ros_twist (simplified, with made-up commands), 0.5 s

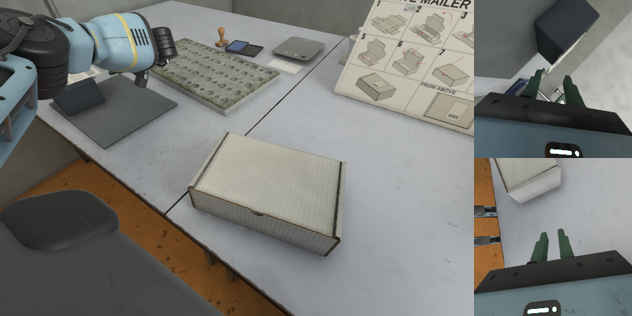R 531 -169 904, 0 50 -87, 100 2 1, 20. L 545 718 853, -38 86 -33, -54 9 84, 42. Base. Head 33 48. Camera 228 43 1144, 56 37 -74, 55 -84 0

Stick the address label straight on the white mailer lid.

right_twist: {linear: {x: 0.000, y: 0.000, z: 0.000}, angular: {x: 0.00, y: 0.00, z: 0.00}}
right_gripper: {position: 0.020}
left_twist: {linear: {x: -0.009, y: 0.022, z: -0.009}, angular: {x: 0.01, y: 0.01, z: -0.01}}
left_gripper: {position: 0.042}
cmd_vel: {linear: {x: 0.000, y: 0.000}, angular: {z: 0.000}}
head: {pan: 0.00, tilt: 0.00}
